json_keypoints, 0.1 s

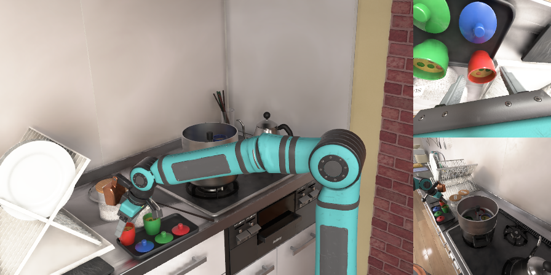R 701 39 913, 46 3 -89, -6 100 0, 72. Camera -153 1051 1711, 44 -82 -37, -89 -46 -5
{"arm": {"points": [645.8, 35.5, 1019.4, 703.5, -7.1, 912.7, 697.6, 84.9, 912.6]}}

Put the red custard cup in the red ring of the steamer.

{"arm": {"points": [645.6, 35.3, 1015.8, 703.3, -7.4, 909.2, 697.3, 84.6, 909.0]}}
